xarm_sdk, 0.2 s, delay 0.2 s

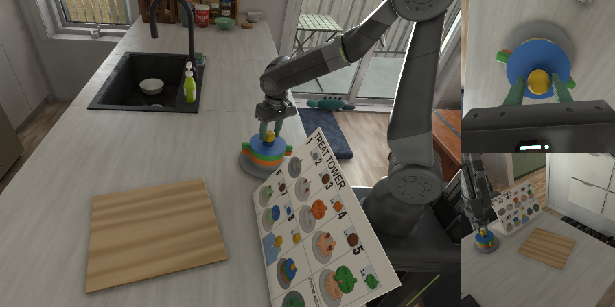R 400 -243 121, 0 0 -100, 88 47 0, 45. Base. Camera 559 536 697, -3 -76 -65, -100 0 5
arm.set_servo_cartesian([400.1, -242.5, 120.5, 179.8, -0.1, 117.9])
arm.set_gripper_position(349)
base.move(0.0, 0.0, 0.0)

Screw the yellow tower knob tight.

arm.set_servo_cartesian([400.7, -242.5, 121.0, 179.8, -0.2, 117.7])
arm.set_gripper_position(210)
